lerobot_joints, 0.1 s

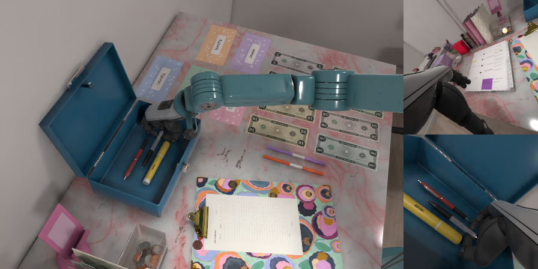R joints 45 51 -9 63 29 -64 38, 585 -629 -1, 5 4 -100, 66 -75 1, 7, tips 17 30 106, 18 61 108, 6 44 65. L joints 99 3 -81 122 54 -115 107, 407 -40 160, 0 0 -100, -100 0 0, 96, tips 15 12 123, 21 -106 124, 4 -106 125. Torso joints 183. Camera 775 -65 815, -28 -52 -80, -90 43 4
{"right_j1.pos": 45.5, "right_j2.pos": 50.9, "right_j3.pos": -9.0, "right_j4.pos": 62.8, "right_j5.pos": 29.0, "right_j6.pos": -64.0, "right_j7.pos": 37.6, "right_grip.pos": 8, "right_thumb_x.pos": 17.4, "right_thumb_y.pos": 30.4, "right_thumb_z.pos": 106.2, "right_index_x.pos": 18.5, "right_index_y.pos": 60.8, "right_index_z.pos": 107.6, "right_middle_x.pos": 6.3, "right_middle_y.pos": 44.4, "right_middle_z.pos": 65.4, "left_j1.pos": 98.6, "left_j2.pos": 3.2, "left_j3.pos": -80.8, "left_j4.pos": 122.4, "left_j5.pos": 54.2, "left_j6.pos": -115.5, "left_j7.pos": 107.3, "left_grip.pos": 100, "left_thumb_x.pos": 15.2, "left_thumb_y.pos": 12.0, "left_thumb_z.pos": 123.1, "left_index_x.pos": 21.2, "left_index_y.pos": -105.7, "left_index_z.pos": 124.2, "left_middle_x.pos": 4.1, "left_middle_y.pos": -106.2, "left_middle_z.pos": 125.3, "t1.pos": 183.0}

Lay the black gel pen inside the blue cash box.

{"right_j1.pos": 45.5, "right_j2.pos": 50.9, "right_j3.pos": -9.0, "right_j4.pos": 62.7, "right_j5.pos": 29.0, "right_j6.pos": -64.0, "right_j7.pos": 37.5, "right_grip.pos": 15, "right_thumb_x.pos": 17.4, "right_thumb_y.pos": 25.4, "right_thumb_z.pos": 107.2, "right_index_x.pos": 17.5, "right_index_y.pos": 66.0, "right_index_z.pos": 107.6, "right_middle_x.pos": 6.3, "right_middle_y.pos": 43.4, "right_middle_z.pos": 70.4, "left_j1.pos": 98.6, "left_j2.pos": 3.2, "left_j3.pos": -80.8, "left_j4.pos": 122.4, "left_j5.pos": 54.2, "left_j6.pos": -115.4, "left_j7.pos": 107.3, "left_grip.pos": 100, "left_thumb_x.pos": 15.2, "left_thumb_y.pos": 12.0, "left_thumb_z.pos": 123.1, "left_index_x.pos": 21.2, "left_index_y.pos": -105.6, "left_index_z.pos": 124.3, "left_middle_x.pos": 4.1, "left_middle_y.pos": -106.2, "left_middle_z.pos": 125.3, "t1.pos": 182.9}
